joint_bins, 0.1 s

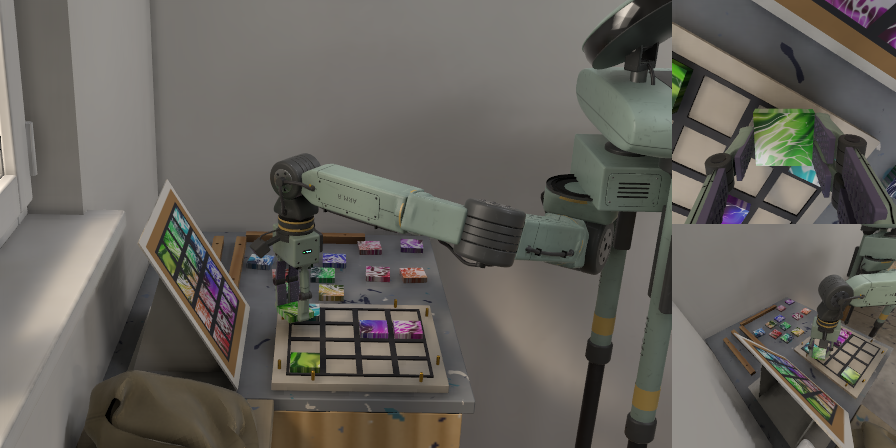R joints -57 109 88 95 71 91 -69, 741 65 70, 0 0 -100, 49 -87 0, 49. Torso joints 543. Base. Camera 707 1609 847, -2 -93 -37, -100 1 3

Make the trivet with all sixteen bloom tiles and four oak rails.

123 131 131 129 125 125 99 85 128 128 128 128
